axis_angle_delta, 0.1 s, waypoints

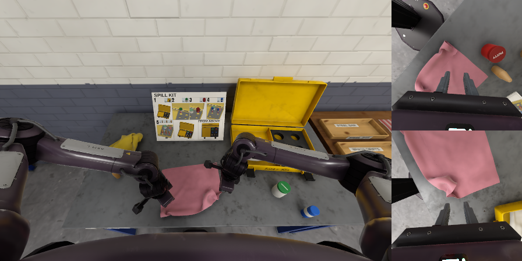R 358 -119 123, 0 7 -100, 97 -22 -1, 32. L 319 132 111, 13 0 -99, 74 67 9, 32. Base. Head 0 52. Camera 131 -1 798, 62 0 -78, 0 -100 0

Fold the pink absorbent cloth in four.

right position: 2.6 0.2 0.9; rotation: -0.14 0.05 -0.99 9.6
left position: 2.0 0.1 1.1; rotation: 0.13 0.06 -0.99 16.7
base: 0.0 0.0 0.0
head: 0.3 -0.1
